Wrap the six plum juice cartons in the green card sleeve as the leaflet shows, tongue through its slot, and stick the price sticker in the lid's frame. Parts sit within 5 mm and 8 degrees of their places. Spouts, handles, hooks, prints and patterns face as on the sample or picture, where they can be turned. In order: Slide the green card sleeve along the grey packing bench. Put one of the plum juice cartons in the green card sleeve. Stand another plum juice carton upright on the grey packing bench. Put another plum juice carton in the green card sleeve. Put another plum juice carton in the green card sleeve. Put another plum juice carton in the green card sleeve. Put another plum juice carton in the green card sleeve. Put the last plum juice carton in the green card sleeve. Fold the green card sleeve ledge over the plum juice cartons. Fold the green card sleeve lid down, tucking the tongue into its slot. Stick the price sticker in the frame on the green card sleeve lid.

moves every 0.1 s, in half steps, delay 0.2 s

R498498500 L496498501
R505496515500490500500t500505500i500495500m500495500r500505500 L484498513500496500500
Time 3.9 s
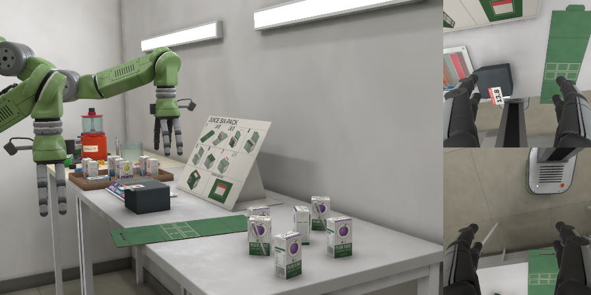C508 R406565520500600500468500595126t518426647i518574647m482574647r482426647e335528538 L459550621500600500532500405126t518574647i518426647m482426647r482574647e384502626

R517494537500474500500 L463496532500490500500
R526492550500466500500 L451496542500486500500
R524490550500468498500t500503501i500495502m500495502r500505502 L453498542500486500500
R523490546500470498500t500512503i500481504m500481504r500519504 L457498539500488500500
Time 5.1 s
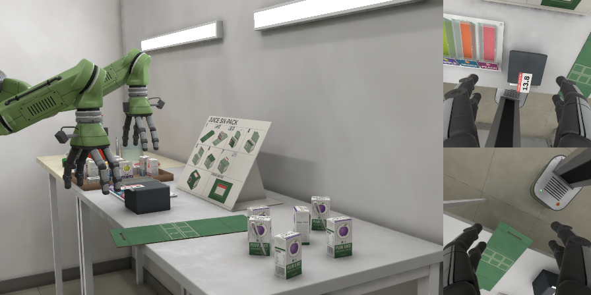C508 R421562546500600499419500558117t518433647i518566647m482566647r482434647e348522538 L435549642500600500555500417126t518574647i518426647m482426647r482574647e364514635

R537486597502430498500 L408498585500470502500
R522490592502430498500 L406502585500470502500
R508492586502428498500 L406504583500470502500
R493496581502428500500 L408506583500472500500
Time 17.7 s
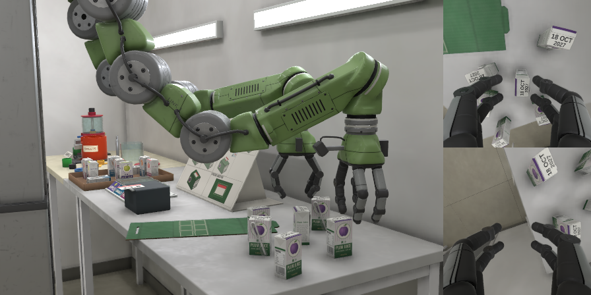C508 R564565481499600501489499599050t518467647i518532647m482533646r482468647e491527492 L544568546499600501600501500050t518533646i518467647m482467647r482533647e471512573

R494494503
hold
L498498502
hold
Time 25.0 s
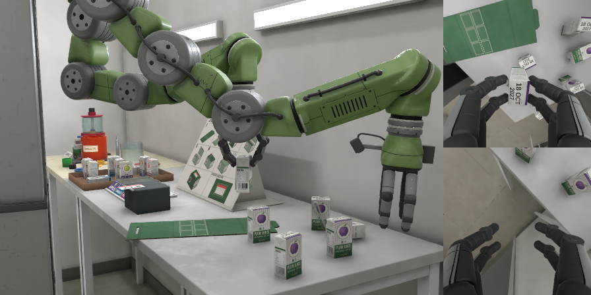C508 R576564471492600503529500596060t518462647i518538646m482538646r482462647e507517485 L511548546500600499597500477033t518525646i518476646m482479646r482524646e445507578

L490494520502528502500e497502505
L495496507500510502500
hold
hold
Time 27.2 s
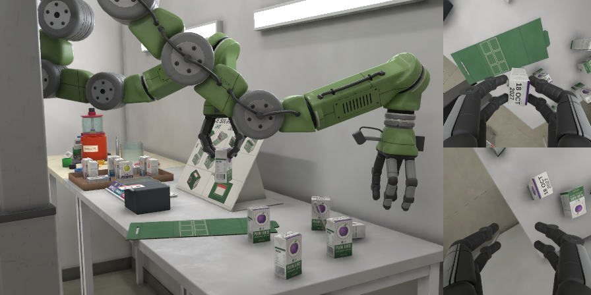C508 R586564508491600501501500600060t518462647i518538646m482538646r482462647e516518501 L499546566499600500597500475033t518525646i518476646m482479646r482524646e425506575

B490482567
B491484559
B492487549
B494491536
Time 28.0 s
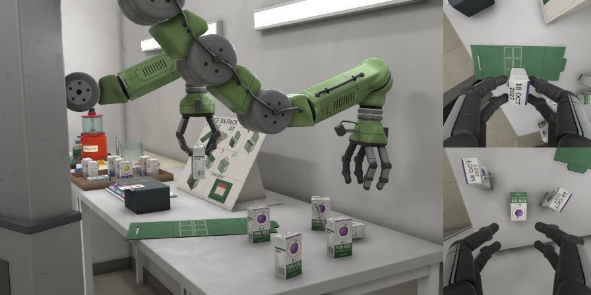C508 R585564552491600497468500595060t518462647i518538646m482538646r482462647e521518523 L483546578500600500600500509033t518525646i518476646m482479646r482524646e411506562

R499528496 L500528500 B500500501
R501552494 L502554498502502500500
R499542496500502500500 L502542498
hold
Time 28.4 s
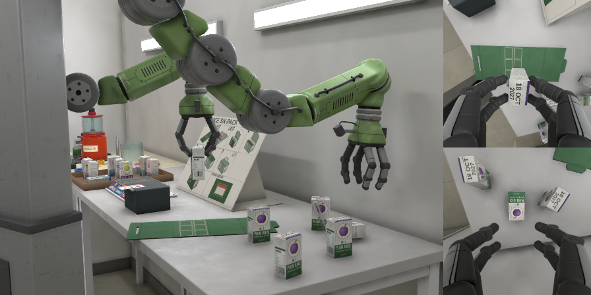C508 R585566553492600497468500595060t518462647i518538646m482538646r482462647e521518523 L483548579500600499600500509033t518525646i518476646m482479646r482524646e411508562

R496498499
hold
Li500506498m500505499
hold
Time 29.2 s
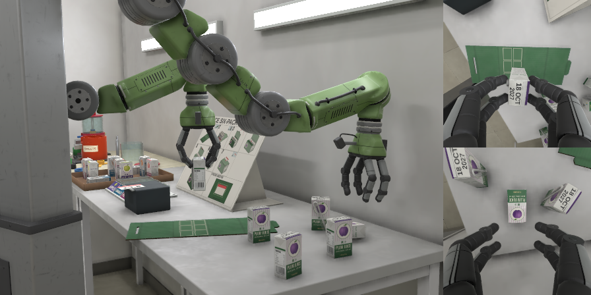C508 R585572552491600497468500595060t518462647i518538646m482538646r482462647e521519523 L484554579500600500600500508033t518525646i518476646m482479646r482524646e411512562

R496536499 L494562499
R496538499 L496566499
R496538499 L498560500
R498538498500502498500 L496552499
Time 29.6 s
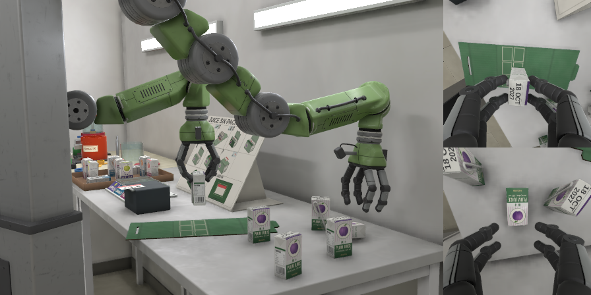C508 R585578552491600497468500595060t518462647i518538646m482538646r482462647e520520522 L483563579500600500599500513033t518525646i518476646m482479647r482524646e409518562

R498538498 L498540498
R496538499 L498528498
R496534499 L496516501
R496526499 L496508501
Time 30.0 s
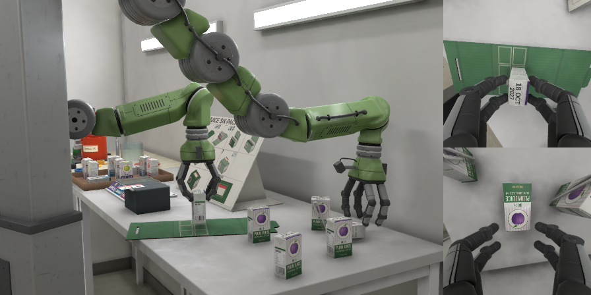C508 R585588552491600497469500595060t518462647i518538646m482538646r482462647e520520522 L483577579500600500599500513033t518525646i518476646m482479647r482524646e408523561

R496516499
hold
hold
hold
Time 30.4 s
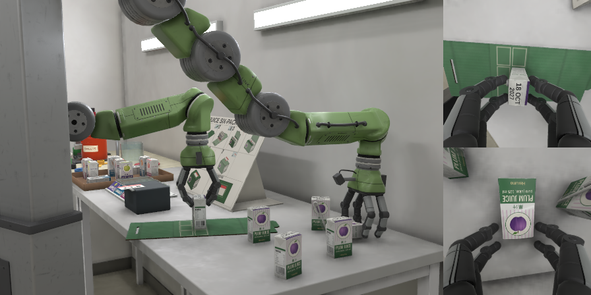C508 R585594552491600497469500595060t518462647i518538646m482538646r482462647e520519523 L483580579500600500599500513033t518525646i518476646m482479647r482524646e408524561

Rt500505500i500495500m500495500r500505500 L496500499t500498499i500504499m500503499r500497499
Lt500501500i500501500m500501500r500499500
Rt500505500i500495500m500495500r500505500 Li500499500m500499500r500501500
Rt500506500i500495500m500495500r500505500 Lt500501500i500498500m500498500r500502500
Rt500506500i500495500m500495500r500505500 Lt500502500i500498500m500497500r500502500
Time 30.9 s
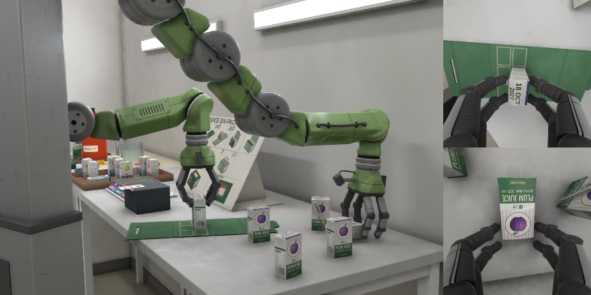C508 R585594552492600497469500595054t518465647i518535647m482536646r482465647e520520523 L483580579500600500599500513034t518526646i518476646m482478647r482524646e408524561

Rt500506500i500495500m500495500r500505500 Lt500503500i500497500m500497500r500503500
Rt500501499i500499500m500495500r500505500 Lt500503500i500496500m500496500r500504500
Rm500495500r500505500 L498498500m500494500
Rm500495500r500505500
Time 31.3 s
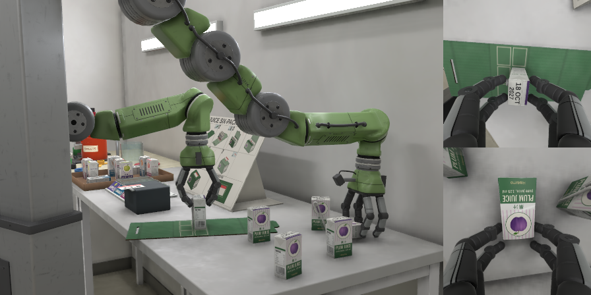C508 R585594552492600497469500595045t518471647i518531647m482530647r482470647e520520523 L483580579500600500599500513038t518528646i518474646m482476647r482526646e408524561

Rm500495500r500505500
Rt500500501m500495500r500505500 Li500499500r500501500
Rm500495500r500505500
Rm500495500r500505500
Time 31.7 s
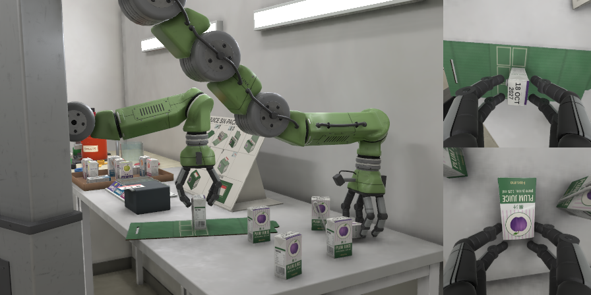C508 R585594552492600497469500595046t518470646i518532647m482525647r482476647e520520523 L483580579500600500599500513044t518530646i518470646m482470647r482530646e408524561

Rt500500499m500495500r500505500
Rm500495500r500505500
Rm500495500r500505500
Rm500495500r500505500
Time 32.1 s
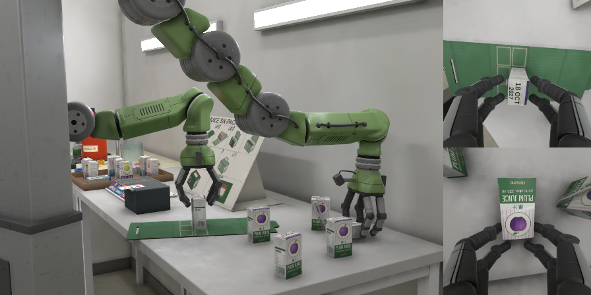C508 R585594552492600497469500595046t518469647i518531647m482519647r482481647e520520523 L483580579500600500599500513044t518530646i518470646m482470647r482530646e408524561

Rm500495500r500505500
Rm500495500r500505500
Rm500495500r500505500
Rm500495500r500505500
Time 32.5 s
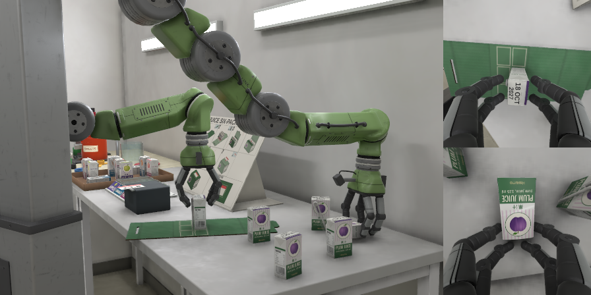C508 R585594552492600497469500595046t518469646i518531647m482513647r482487647e520520523 L483580579500600500599500513044t518530646i518470646m482470647r482530646e408524561

Rm500495500r500505500
Rm500495500r500505500
Rt500504500i500494499m500496498r500505498
Rt500507499i500489498m500492496r500508496
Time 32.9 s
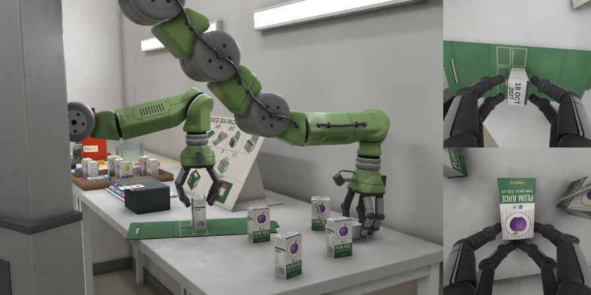C508 R585594552492600497469500595046t518469646i518531647m482508647r482492647e520520523 L483580579500600500599500513044t518530646i518470646m482470647r482530646e408524561

hold
Rm500492496r500508496
Rt500507498
hold
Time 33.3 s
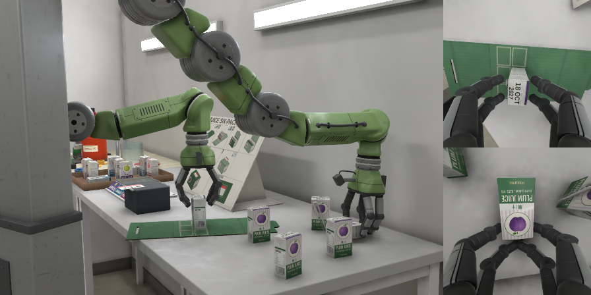C508 R585594552492600497469500595042t518471646i518529646m482506646r482494646e520520523 L483580579500600500599500513044t518530646i518470646m482470647r482530646e408524561

Rt500507499
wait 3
R498498498
R500498498
hold
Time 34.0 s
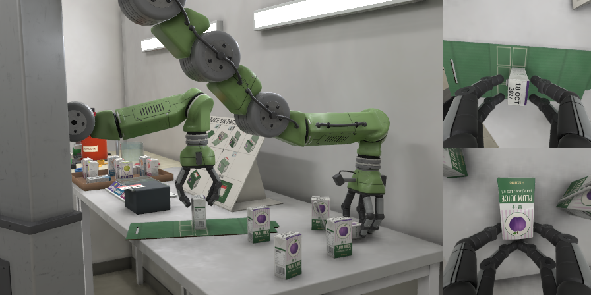C508 R585594552492600497469500595042t518471647i518529646m482506646r482494646e520520523 L483580579500600500599500513044t518530646i518470646m482470647r482530646e408524561

hold
hold
R494490499501500496500 L498482498
R489482498504500489500 L498464498
R485472495505500485500 L498456498
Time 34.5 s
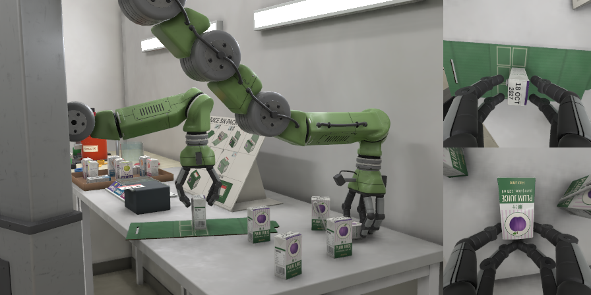C508 R585594552492600497469500595042t518471647i518529646m482506646r482494646e521519523 L483580579500600500599500513044t518530646i518470646m482470647r482530646e408524561

R480468494505500483500 L496462499
R478466494505500483500 L496476499
R478466494507500482500 L496490501
R476468492507500482500
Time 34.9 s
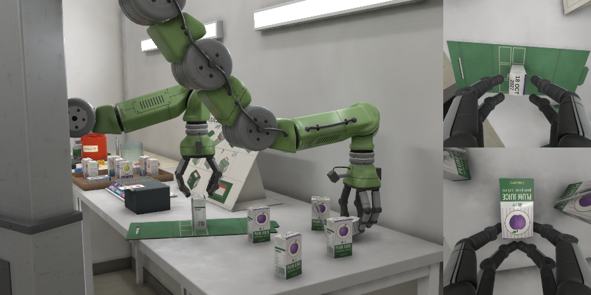C508 R584589551502600500469500595042t518471647i518529647m482506646r482494646e512527519 L483572578501600500599499513044t518530646i518470646m482470647r482530646e408521561

R474472491504500481500
R472474491504500481500
R468476492507500482500
R466480490507500482500
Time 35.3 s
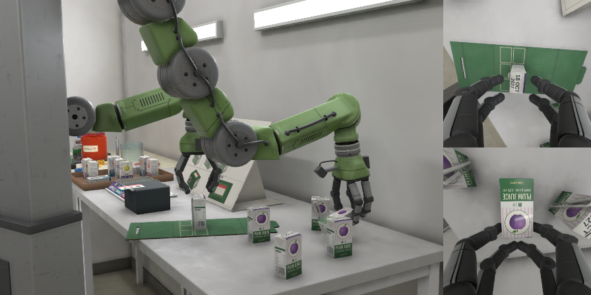C508 R579583550515599505469500595042t518471647i518529647m482506646r482494646e500535515 L483571579500600500599500513044t518530646i518470646m482470647r482530646e408521562

R465482488504500481500
R465484488504500481500
R465488488506500480500
R463492489506500480500
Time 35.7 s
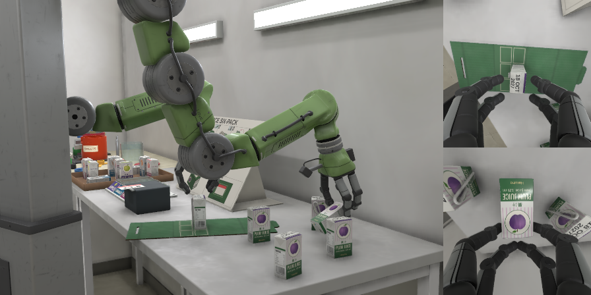C508 R573579548529595509469500595042t518471647i518529647m482506646r482494646e488540509 L483571579500600500599500513044t518530646i518470646m482470647r482530646e408521562

R461494489507500482500
R466496490505500485500
R474500491504500487500
R483504495502500491500
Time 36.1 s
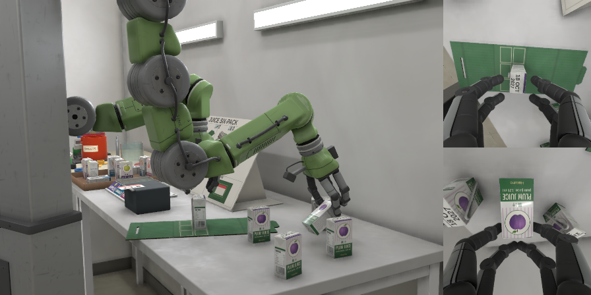C508 R566577546542590513469500595042t518471647i518529647m482506646r482494646e474543503 L483571579500600500599500513044t518530646i518470646m482470647r482530646e409521562

R492504500
R498502500
hold
hold
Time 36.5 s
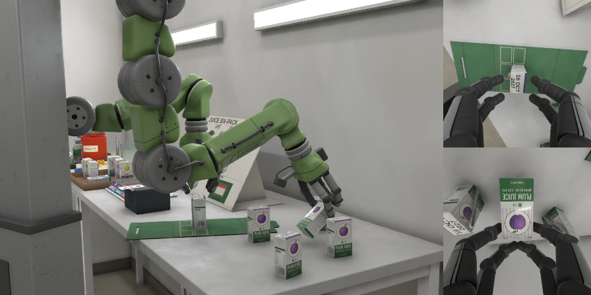C508 R563577545548587515469500595042t518471647i518529647m482506646r482494646e468544500 L483571579500600500599500513044t518530646i518470646m482470647r482530646e409521562

hold
R498498498503500493500
R500496500504500487500
R500496502507500482500
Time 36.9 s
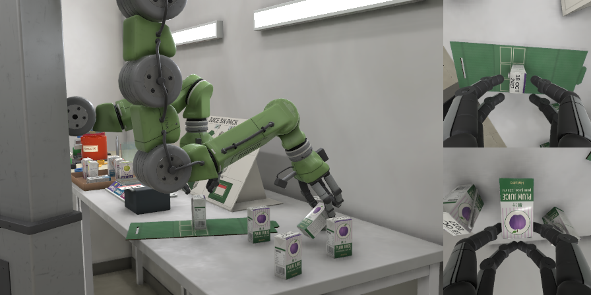C508 R563578545548587515469500595042t518471647i518529647m482506646r482494646e468544500 L483571579500600500599500513044t518530646i518470646m482470647r482530646e409521562

R505494503508500478500
R505496503508498476500
R505496503507498474500
R503496504509500474500
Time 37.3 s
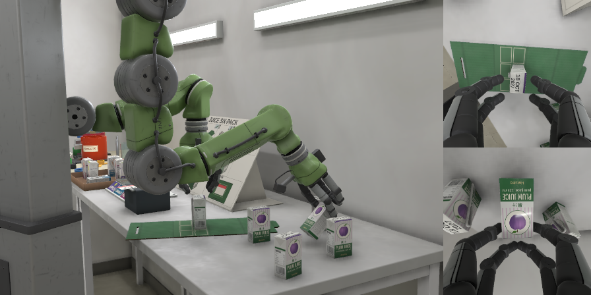C508 R564577545558580518469500595042t518471647i518529647m482506646r482494646e463544497 L483571579500600500599500513044t518530646i518470646m482470647r482530646e409521562

R503496504509500474500
R503498504509500474500
R505498503509498474500
R505500503510498476500
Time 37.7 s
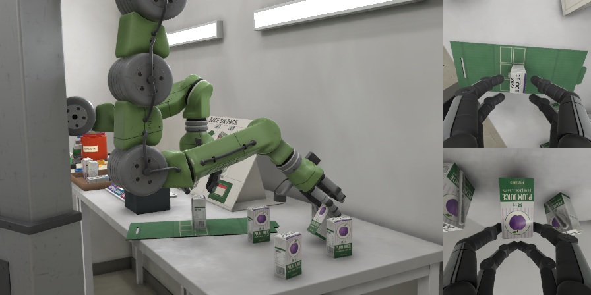C508 R566576546571567523469500595042t518471647i518529646m482506646r482494646e456543492 L483571579500600500599500513044t518530646i518470646m482470647r482530646e409521562

R504500501508500476500
R502500502507500474500
R502502502507500474500
R503502504510500476500
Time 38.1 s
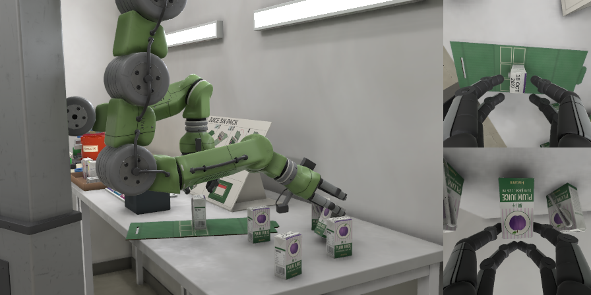C508 R568576547581551527468500595042t518471647i518529646m482506646r482494646e451542490 L483571579500600500599500513044t518530646i518470646m482470647r482530646e409521562

R501502504508498480500
R498502502504498487500
R496502499
R489502498
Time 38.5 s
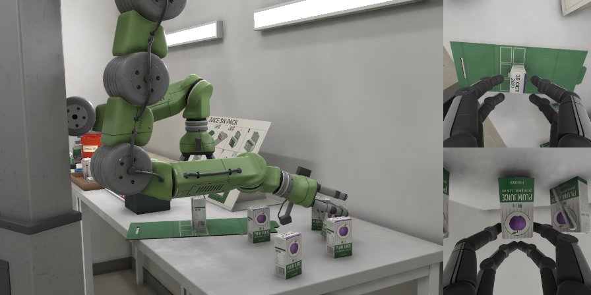C508 R569577548588537530468500595042t518471647i518529646m482506646r482494646e449542488 L483571579500600500599500513044t518530646i518470646m482470647r482530646e409521562

R487502496
R489502496
R491502496t500505498i500494499m500494497r500506497
Rt500502499i500498499m500498499r500502499
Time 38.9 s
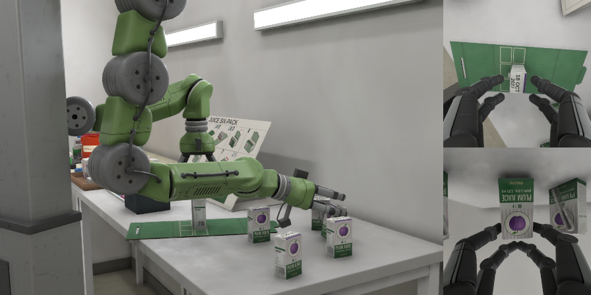C508 R568577548589533531468500595042t518471647i518529646m482506646r482494646e449541487 L483571579500600500599500513044t518530646i518470646m482470647r482530646e409521562

Rt500499500i500501500m500501500r500499500
Rt500499500i500501500m500501500r500499500
Rt500498500i500502500m500502500r500498500
R498500500502500500500t500498500i500503500m500502500r500498500
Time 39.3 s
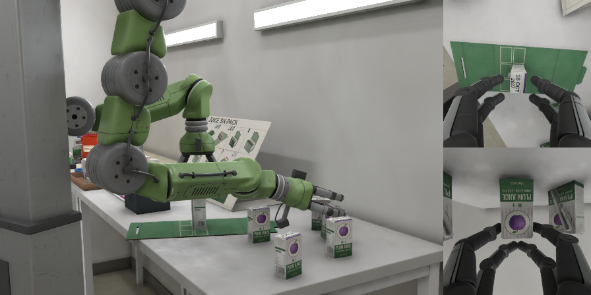C508 R567577547589533531468500595044t518470646i518530646m482507646r482494646e448541487 L483571579500600500599500513044t518530646i518470646m482470647r482530646e409521562

Rt500495500i500506500m500507500r500493500
R498498498t500490500i500511500m500518500r500482500
Rt500489500i500511500m500525500r500475500
Rt500494500i500507500m500522500r500477500
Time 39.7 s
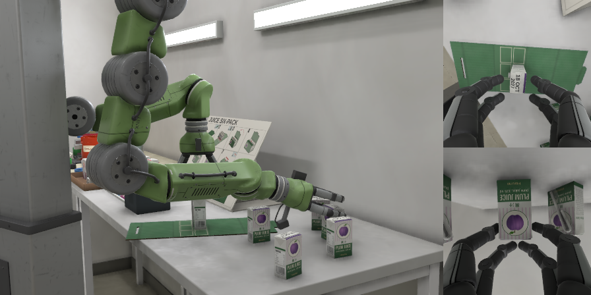C508 R567577548589533531468500595050t518466647i518533646m482510646r482491646e448541487 L483571579500600500599500513044t518530646i518470646m482470647r482530646e409521562

Rt500499500i500501500m500514500r500485500
Rt500503500i500498500
Rt500504500i500496500m500503500
Rt500505500i500496500
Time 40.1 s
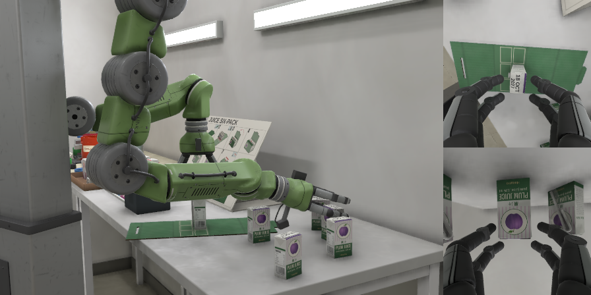C508 R567577547589533531468499595069t518457647i518542646m482534646r482466647e448541487 L483571579500600500599500513044t518530646i518470646m482470647r482530646e409521562

hold
Ri500498500
hold
hold
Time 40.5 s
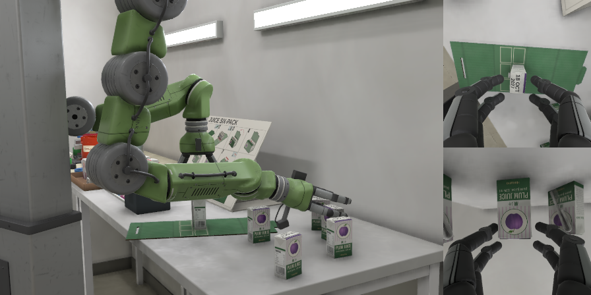C508 R567577547589533531468499595060t518463647i518538647m482537646r482464647e448541487 L483571579500600500599500513044t518530646i518470646m482470647r482530646e409521562

R500486498497500507500
R504474497493502516500
R506462499491502526500
R506454501490500532500
R505458503489498537500
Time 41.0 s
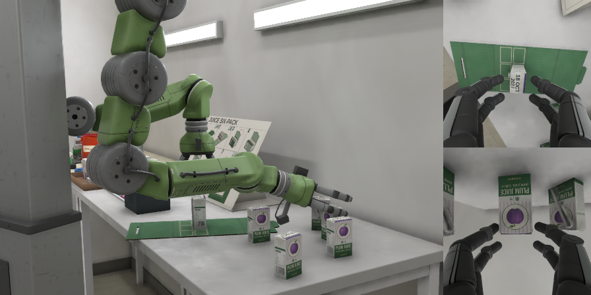C508 R567576547588536530468500595059t518463647i518538647m482537646r482464647e448541487 L483571579500600500599500513044t518530646i518470646m482470647r482530646e409521562

R505468503487498537500
R507476503485500540500
R507482503485500540500 L500498498502498500500t500503500i500497500m500497499r500503500
R508486500485500540500 L512494488502482500500
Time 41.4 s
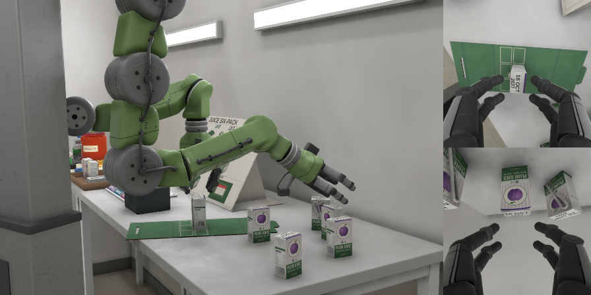C508 R569568547575561526468499595059t518463647i518537647m482537646r482464647e456543493 L483571579500600500599500513044t518530646i518470646m482470647r482530646e409521562

R508488500485500540500 L524488477500462500500m500498500
R508488500486502541500 L540480466500442500500
R503488495485500540500t500503500i500497500m500497500r500503500 L551478458500428500500
R484484470486496533500 L556476455500422498500
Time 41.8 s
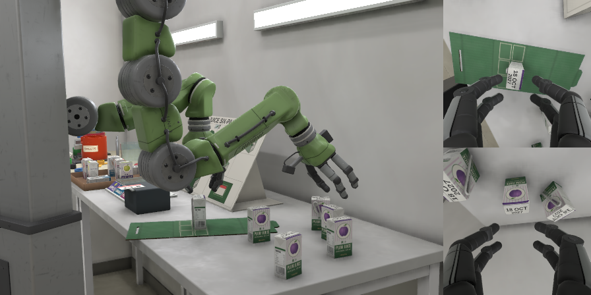C508 R570565548554582519467500594059t518463647i518537647m482537646r482464647e473543502 L486570576500600501597500526049t518532646i518467646m482467646r482532646e411521561

R462482442487492527500t500506499i500491499m500491499r500509499 L554480453500420498500
R443480415486486523500t500501500i500499500m500499500r500501500 L552486453500420498500
R430480401485484519500t500504499i500494499m500495499r500505499e479502477 L552492451500418498500
R425486396487482519500t500499501i500501501m500502501r500498501 L554498453500418498500
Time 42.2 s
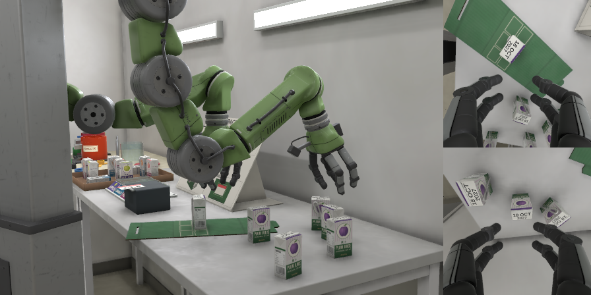C508 R567563542533594512464501593052t518466647i518534646m482533646r482467646e484540507 L498566567500600501568499573050t518533646i518467646m482467647r482533646e422519560

R427496398489482518500 L554506455500420498500
R429510398487482519500 L556512455498420498500
R429520398487482519500i500501500m500501500r500499500 L554514455498420498500
R428528400487482519500 L544512463500434498500
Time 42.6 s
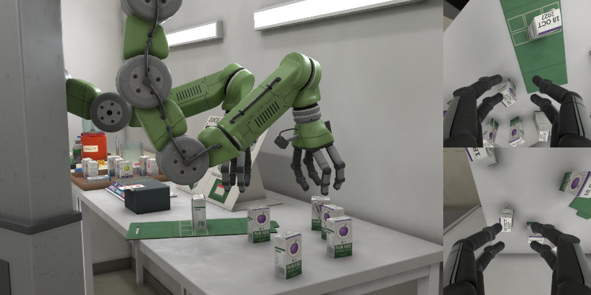C508 R552560522519598508452502587049t518467647i518532647m482532647r482468647e476540501 L510565557500600501516499599050t518533646i518467646m482467647r482533646e434518556

R428534400489484518500 L531510472500450498500
R439532416491486516500 L515504485500472498500
R453524438492490512500 L503500495
R470514463493494507500
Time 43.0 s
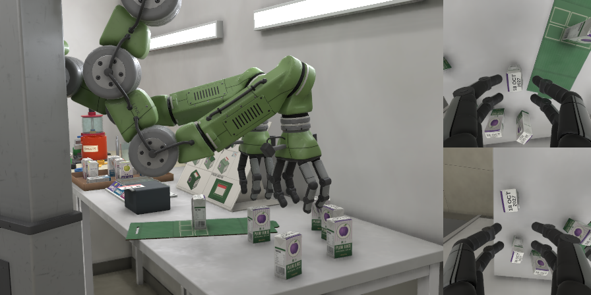C508 R537565501506600504440501580050t518467647i518533647m482533647r482467647e463535498 L520568549499600500468499595050t518533646i518467646m482467647r482533646e444515553

Rt500500499
hold
hold
hold
